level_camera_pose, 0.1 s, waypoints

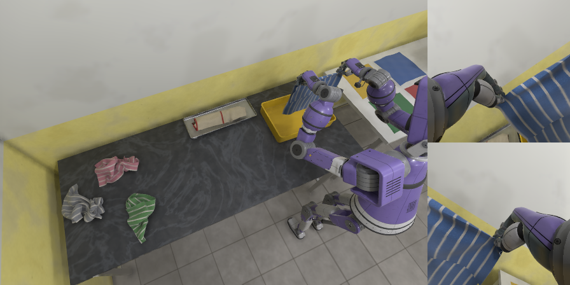R 680 906 945, -17 87 46, -30 -49 82, 0, tips 15 42 123, 22 52 126, 4 51 125, -13 47 121. L 462 905 864, -17 87 46, 30 49 -82, 0, tips 16 -42 124, 23 -54 127, 7 -51 125, -13 -47 122. Base. Camera 1308, 0 87 49, 100 0 0
R670727486483587546470451582000t500500500i500500500m500500500r500500500 L616726466483587546530549418000t500500500i500500500m500500500r500500500 B500500500

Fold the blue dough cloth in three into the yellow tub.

R670727486484588545470452582000t505530483i496474487m501490495 Lt504464479i496526487m497511493
